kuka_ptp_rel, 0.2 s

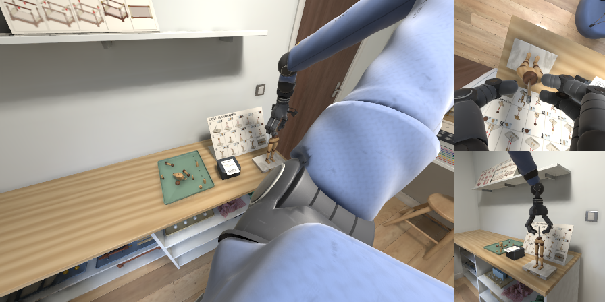R joints 23 133 -59 115 -49 22 18, 275 -848 248, -1 -3 -100, 24 97 -3, 35, tips 0 -30 158, 15 28 160, -15 28 160. Torso joints 720. Base. Head -56 40. Camera 99 -82 726, 43 -63 -65, -83 -56 0

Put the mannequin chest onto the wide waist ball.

PTP_REL {A1 -0.32, A2 2.57, A3 3.31, A4 0.09, A5 -2.00, A6 3.39, A7 0.28}
GRIP(35.0)
